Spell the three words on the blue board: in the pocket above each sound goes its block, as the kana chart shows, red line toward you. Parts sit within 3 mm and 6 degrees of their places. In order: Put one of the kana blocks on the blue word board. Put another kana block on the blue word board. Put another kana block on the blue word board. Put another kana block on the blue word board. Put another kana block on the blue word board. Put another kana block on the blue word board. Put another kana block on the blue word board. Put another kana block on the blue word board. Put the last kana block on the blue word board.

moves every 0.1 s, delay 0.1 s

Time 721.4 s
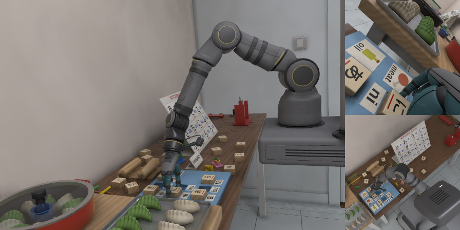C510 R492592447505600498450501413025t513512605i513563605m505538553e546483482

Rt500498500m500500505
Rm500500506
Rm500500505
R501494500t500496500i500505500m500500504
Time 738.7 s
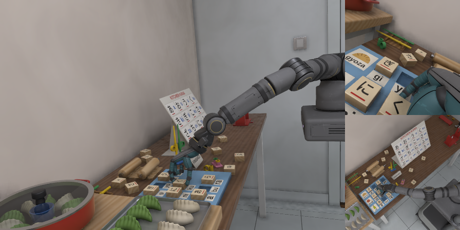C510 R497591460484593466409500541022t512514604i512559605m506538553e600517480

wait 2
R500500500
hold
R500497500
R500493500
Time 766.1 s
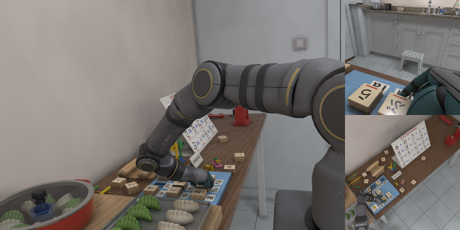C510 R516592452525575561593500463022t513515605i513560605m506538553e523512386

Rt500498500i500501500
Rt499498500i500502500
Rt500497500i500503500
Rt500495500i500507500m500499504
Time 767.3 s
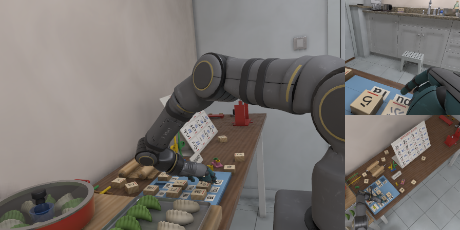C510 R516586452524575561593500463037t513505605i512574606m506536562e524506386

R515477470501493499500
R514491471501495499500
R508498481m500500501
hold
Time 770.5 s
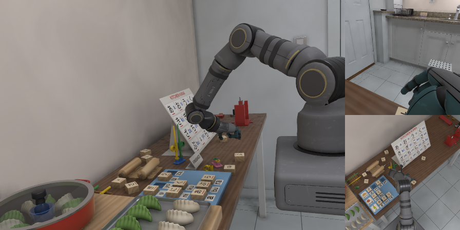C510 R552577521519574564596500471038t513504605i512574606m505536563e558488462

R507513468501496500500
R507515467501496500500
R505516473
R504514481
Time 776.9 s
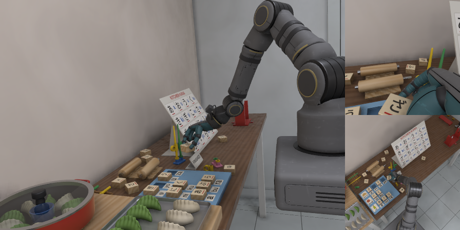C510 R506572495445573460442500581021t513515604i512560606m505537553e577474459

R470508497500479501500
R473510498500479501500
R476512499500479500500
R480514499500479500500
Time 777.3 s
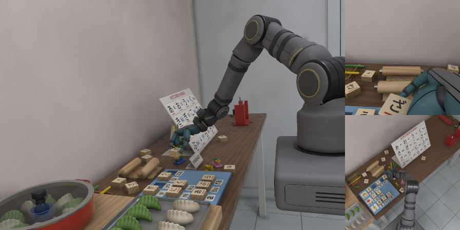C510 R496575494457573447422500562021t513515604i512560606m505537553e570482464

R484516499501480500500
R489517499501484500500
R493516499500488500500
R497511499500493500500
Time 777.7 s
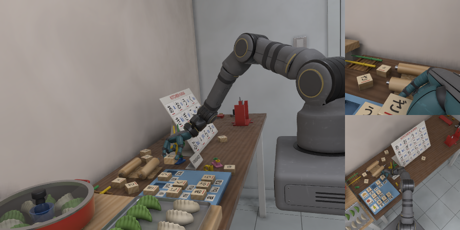C510 R491582493472574438409500542021t513515604i512560606m505537553e563494467

hold
hold
hold
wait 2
R498506500
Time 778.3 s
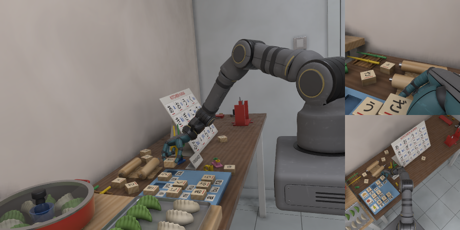C510 R490584492474573437407500538021t513515604i512560606m505537553e561498468

R497512500
R497516500
R499514500
R500511500
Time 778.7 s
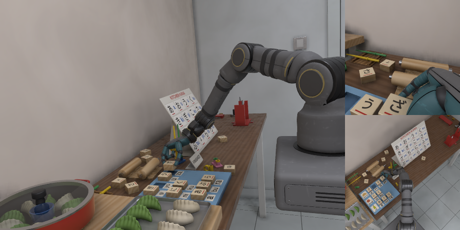C510 R489587492474573437407500538021t513515604i512560606m505537553e560501469

R500508500
R500507499
R500505500
R500503500
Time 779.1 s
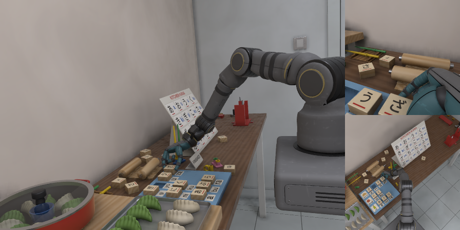C510 R489591492474573437407500538021t513515604i512560606m505537553e560504469

hold
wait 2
Rt500506499i501493499
Rt501500500i500499500
Rt500499500i500501500
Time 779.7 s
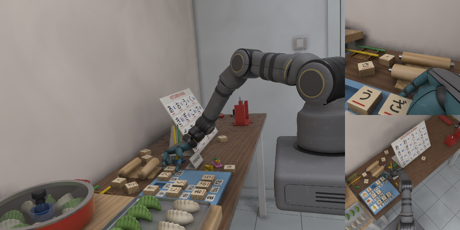C510 R489592492474573437407500538021t513514604i512560606m505537553e560505469

Rt500499500i500502500
Rt500498500i500502500
Rt500497500i500503500
Rt500495500i500507500m500500503
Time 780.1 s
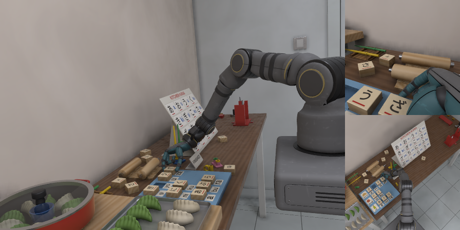C510 R489592492474573437407500538025t513512605i512562606m505537553e560505469

Rt500497500m500500505
Rt500499500i500504500m500500507
Rt500501500
R500493500t500496500i500505500m500500504
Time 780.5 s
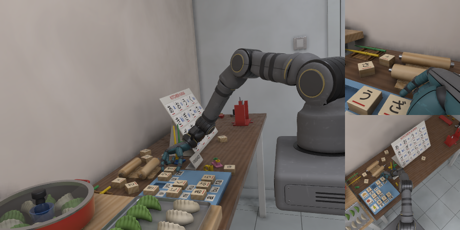C510 R489592492474573437407500538031t513509605i512569606m505537558e560505469

R500481500t500495500i500506500
R493469497503501498500m500500502e502471492
R481463492509502496500
R466466486514503494500
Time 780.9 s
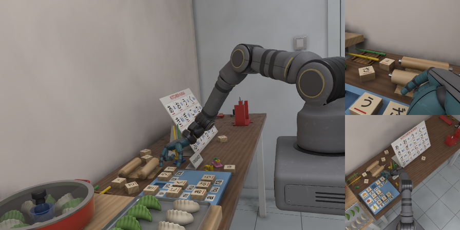C510 R489586492474574438408500538037t513505605i512574606m505537562e560500468

R453476483516503493500
R445488484515503492500
R441496488514503492500
R441502494514503493500
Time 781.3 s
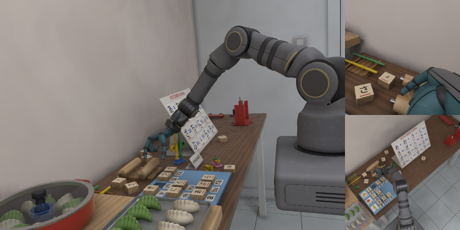C510 R474577487479586454409500542039t513504605i512574606m505537562e553489459

R443506500515503493500
R451510504513503494500
R461513506510502496500
R475512505
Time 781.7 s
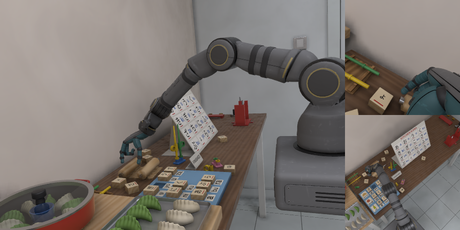C510 R453579486486594470411501545039t513504605i512575606m505537562e538498448

hold
hold
hold
hold
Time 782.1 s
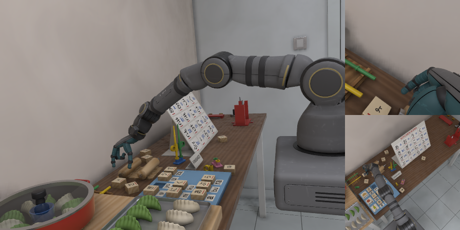C510 R447582487487596475411500546039t513504605i512575606m505537562e534506446

hold
R500500500
R499502499t500502500
R496513495501500499500t500503500
R492524491t500507500i501495500m500500498
R491528491t500504500i500497500m499500500
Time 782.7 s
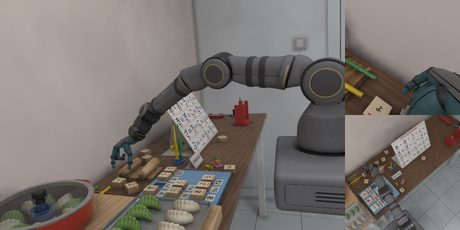C510 R446583487487596475411500546037t513506605i512575606m505537562e534507445

R493524492t500504500
R496518496t500503500i500497500m500500501
R498513498t500503500
Rt500503500
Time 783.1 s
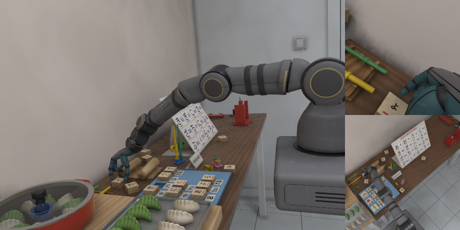C510 R444593484488596476411500546031t513511605i512571606m505537562e532516444

R500503500t500504500i500496500
hold
Rt500504500i500495500
Rt500504500i500494500
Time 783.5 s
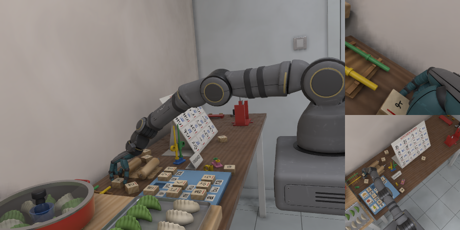C510 R443595483488596476411500546025t513514605i513567606m505537562e532518444

Rt500504500i500494500
Rt500501499i500497499
Rt500506499i501493499m500500499
Rt500511498i501489498m500500497
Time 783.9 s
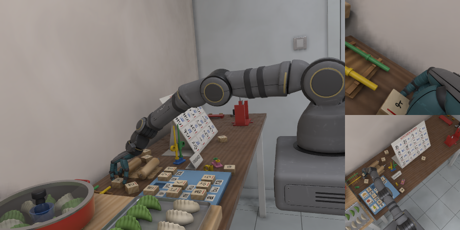C510 R443595483488596476411500546022t513516605i512563606m505537562e532518444

R501499500t501513498i502488498
Rt501514497i501487497m500500497
Rm500500497
hold
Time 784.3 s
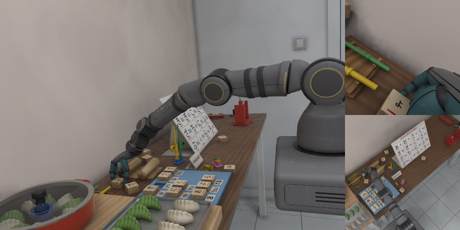C510 R443595483488596476411500546020t513517604i513562606m505537559e532518444

Rt501512498m500500497
hold
hold
R500486501t501513498m500500498
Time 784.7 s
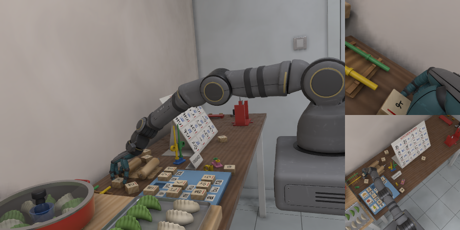C510 R443595483488596476411500546020t513517604i512562605m505537556e532518444

R501471501e502474501
R504454500500498500500
R511448498500496500500m500501498
R525451496499494500500
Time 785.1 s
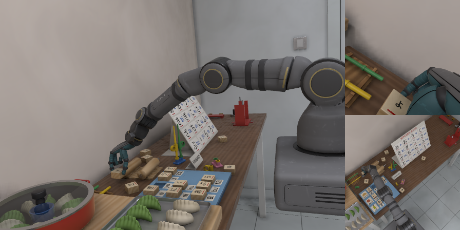C510 R444583484488596476411500545020t513517605i512562605m505537554e533510445

R539462492499493500500
R551477488499494500500
R556490483e537449505
R557498476e539456505
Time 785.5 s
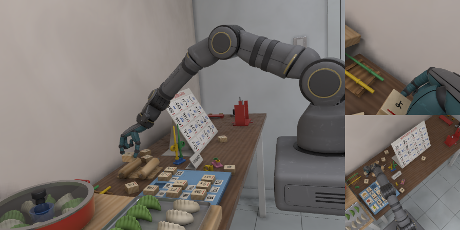C510 R459571481489596475408499538021t513517605i512562605m505538553e541488445

R554503471e539464504
R543514470e532480509
R531525474e524497518
R517532482e515512525
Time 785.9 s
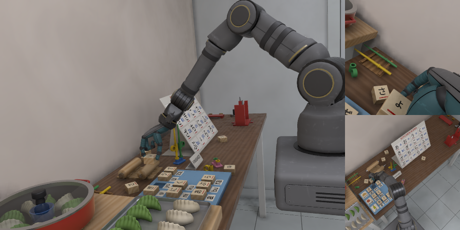C510 R477573471489596475407499538021t513517605i512562605m505538553e555474447

R508531490e511520528
R503522496499499499500e506517520
Re503509510
hold
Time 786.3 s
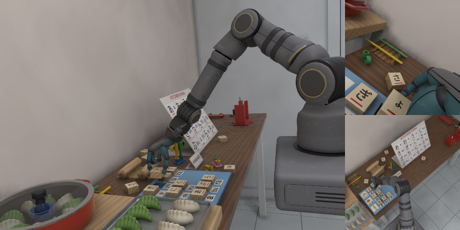C510 R480583467490596474407500537021t513517605i512562605m505538553e559480457

hold
hold
R499506500e501507506
R498513499e501513510
R498517499e498515510
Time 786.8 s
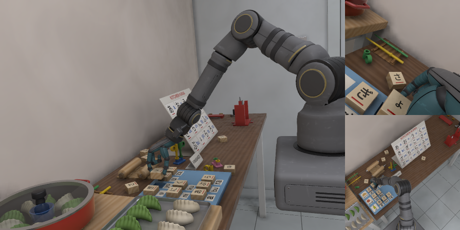C510 R480584467490596474407500537021t513517605i512562605m505538553e560481458

R499516500e495511505
R500512500e494507501
R500509501e494504499
R500506501e494503498
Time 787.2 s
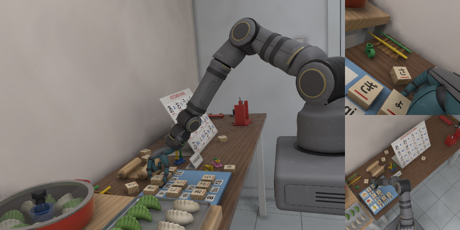C510 R480590467490596474407500537021t513517605i512562605m505538553e558485460

R500505500e495502498
R500504500e497501499
Re498500499
hold
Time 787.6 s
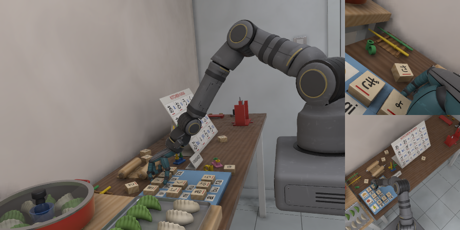C510 R479592467490596474407500537021t513517605i512562605m505538553e557486460

hold
hold
Rt500507499i501494499
Rt499500500i500499500
Rt500499500i500501500
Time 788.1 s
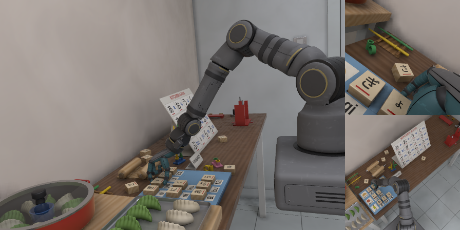C510 R479592467490596474407500537021t513516605i512562605m505538553e556486459

Rt500498500i500501500
Rt500498500i500502500
Rt500497500i500503500
Rt500495500i500505500m500499504
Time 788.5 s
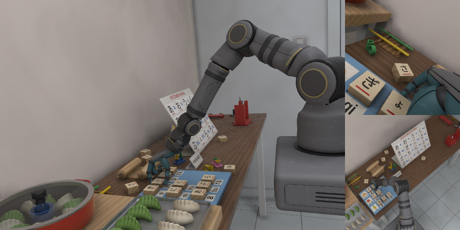C510 R479592467490596474407500537025t512514605i512564605m505538553e556486459

Ri500504500m500500505
Rt501498500m500500505
Rm500500505
R500494500t500496500i500505500m500500504
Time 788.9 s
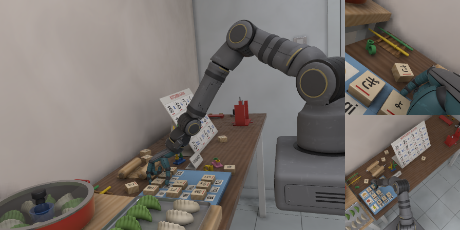C510 R479592467490596474407500537030t512510605i512569605m505537558e556486459

R500484500t500494500i501506500m500499504
R501477500500501499500
R503478500500502499500e505482490
R507482499498503497500i500501500e491477476
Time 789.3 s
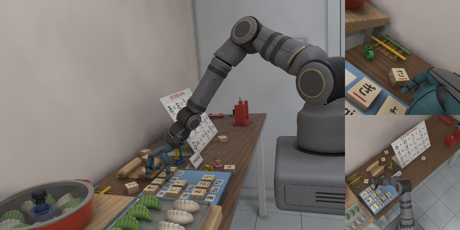C510 R480586467490596474407500538038t512505605i513574605m505536562e560484460

R510485498496504495500e484475466
R516484496494506492500e485475463
R522481496493508491500
R531476495492509489500
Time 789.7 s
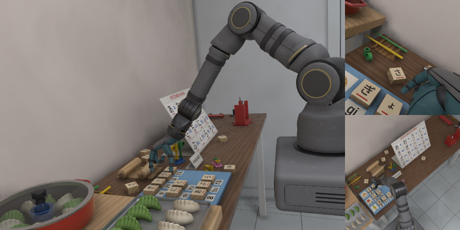C510 R484580466495595470410509543039t513504605i513575605m505536562e556476450

R540472495490511488500
R547469496489512487500
R552469497488512487500
R552470499487512487500
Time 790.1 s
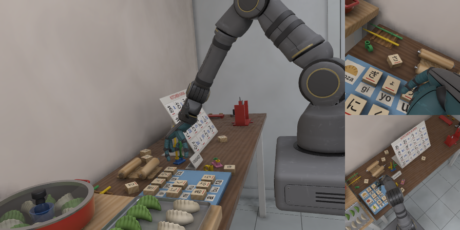C510 R500570464504591459419528552039t513504605i513575605m505536562e558465436

R549471501487512488500
R541476502488511489500
R530482502490509492500
R518489502493506494500
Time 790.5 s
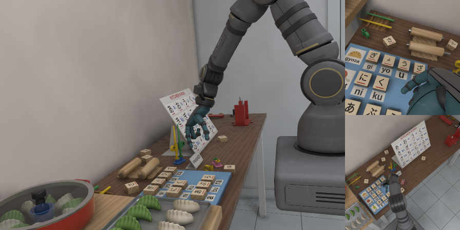C510 R517560464510583445433547558039t513504605i513575605m505536562e566459429

R508495501
hold
R500500500
hold
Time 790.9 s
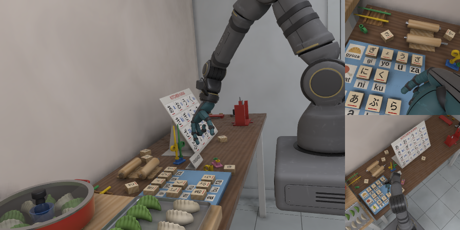C510 R521558464511580441437552558039t513504605i513575605m505536562e568458428

hold
hold
hold
hold
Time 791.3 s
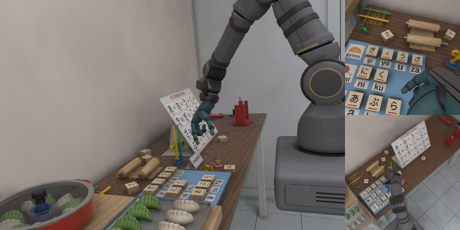C510 R521558464511580441437552558039t513504605i513575605m505536562e568458428

hold
hold
hold
hold
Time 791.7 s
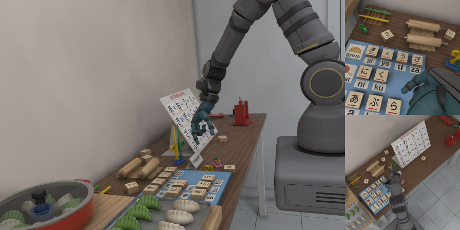C510 R521558464511580441437552558039t513504605i513575605m505536562e567458428

done
